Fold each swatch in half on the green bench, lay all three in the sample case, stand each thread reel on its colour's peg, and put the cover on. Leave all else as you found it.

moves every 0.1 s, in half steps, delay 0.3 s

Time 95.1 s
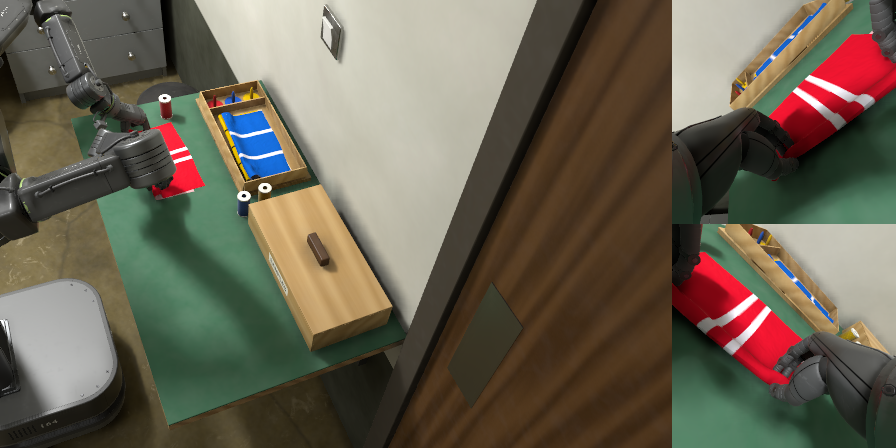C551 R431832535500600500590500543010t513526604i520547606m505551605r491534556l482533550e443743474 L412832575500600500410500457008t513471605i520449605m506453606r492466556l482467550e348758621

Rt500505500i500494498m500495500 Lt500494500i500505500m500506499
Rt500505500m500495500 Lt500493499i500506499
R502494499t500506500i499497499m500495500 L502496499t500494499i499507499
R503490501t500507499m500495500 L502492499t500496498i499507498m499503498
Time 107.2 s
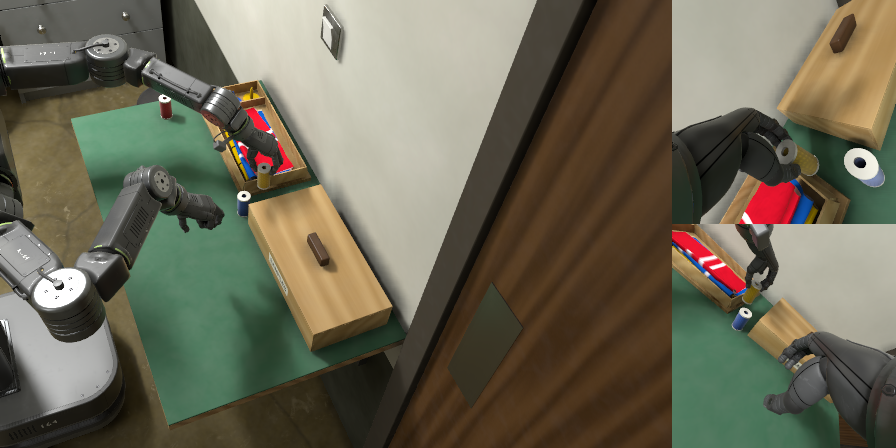C551 R465797479500600500591500541045t513511604i520568605m505568606r492534555l482533550e425748396 L497808540505600500400505504025t512481604i520443606m505444605r491464547l482465543e401764575

L472498638500478500500e465498561
L472498640500478500500e466500553
L472498640500478500500e463500546
L472500640500478500500e470504541
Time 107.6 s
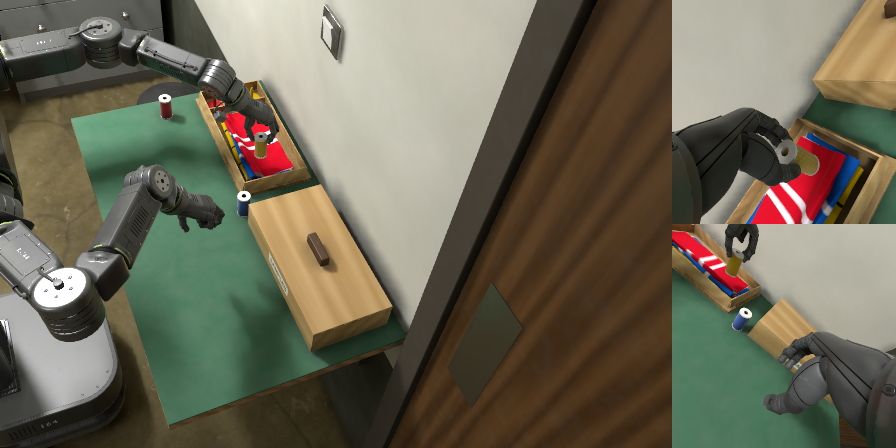C551 R466798480500600500591500541045t513511604i520568605m505568606r492534555l482533550e425748396 L493806561505600501400505492024t513481604i520443605m505444605r491464547l482465543e396764585

L472498640500478500500e468502533
L472498640500478500500e477502527
L472498638500478500500
L474496633502478499500
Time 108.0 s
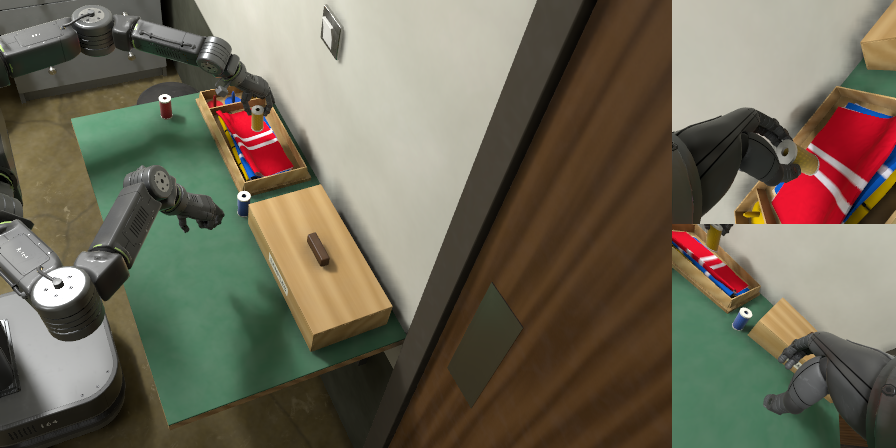C551 R465798480500600500591500541045t513511604i520568605m505568606r492534555l482533550e425748396 L489806585505600501402505480024t513481604i520443605m505444605r491464547l482465543e390764594

L474498624502480499500
L478498603502482499500
L484500574500486500500
R497498499 L489498541
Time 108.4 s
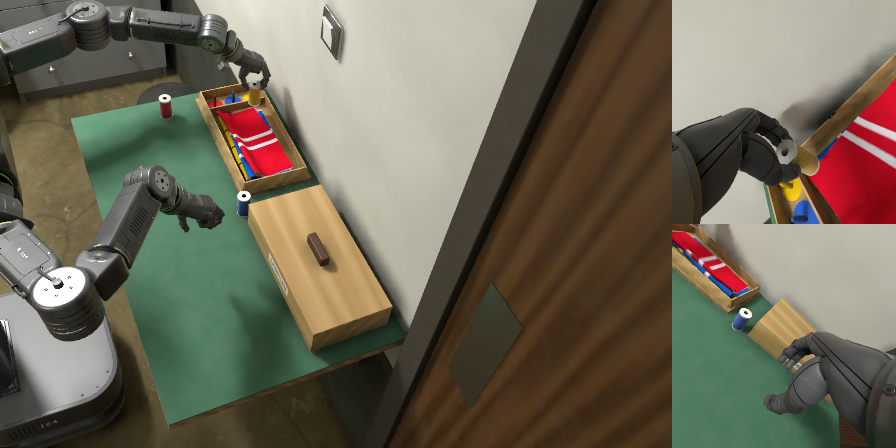C551 R465797480500600500591500541045t513511604i520568605m505568606r492534555l482533550e425748396 L485806612505600501406505466024t513481604i520443605m505444605r491464547l482465543e386764599

L493498518
L496498506
L496498502502500499500
L497498499
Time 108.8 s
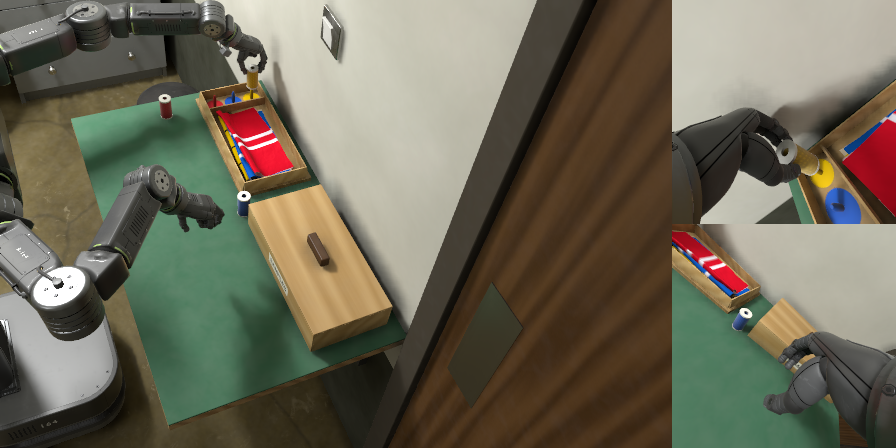C551 R465797480500600500591500541045t513511604i520568605m505568606r492534555l482533550e425748396 L483806624505600501409505459024t513481604i520443605m505444605r491464547l482465543e386765599

hold
hold
hold
Lt503480494
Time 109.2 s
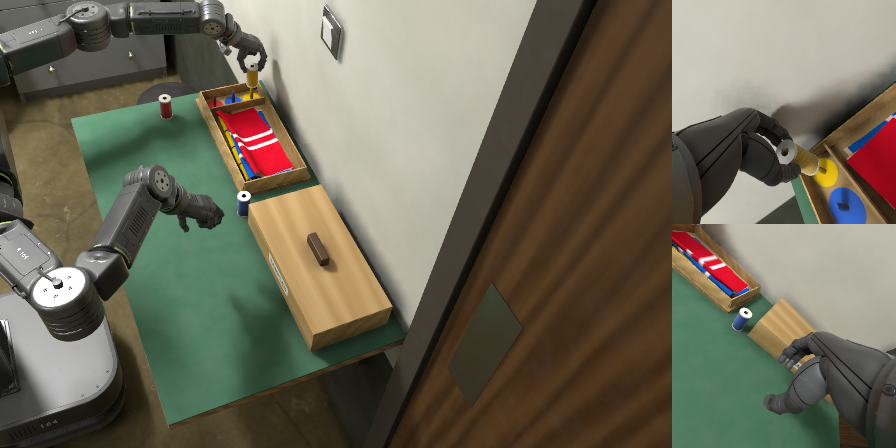C551 R465797480500600500591500541045t513511604i520568605m505568606r492534555l482533550e425748396 L483806625505600502409505459024t513481604i520443605m505444605r491464547l482465543e386765599

L497498497
hold
hold
hold
hold
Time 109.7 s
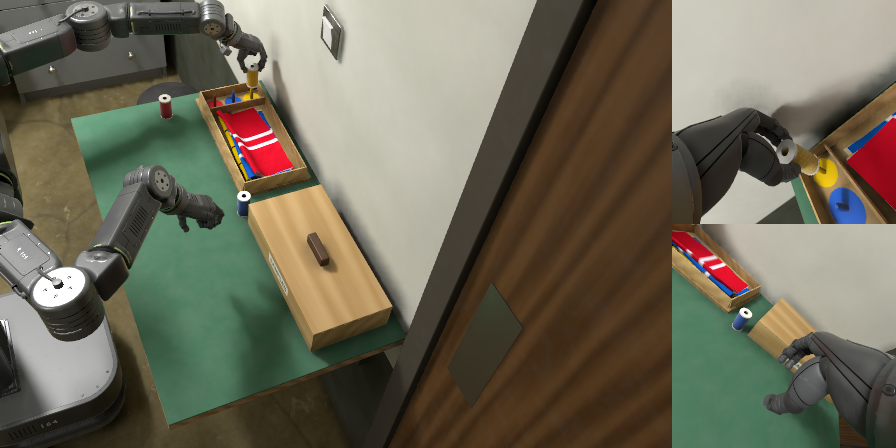C551 R465797480500600500591500541045t513511604i520568605m505568606r492534555l482533550e425748396 L483806625505600502409505459024t513480604i520443605m505444606r491464547l482465543e386765599

L497502497
L496504495
L494506496
L495508498
L495510498
L497512497
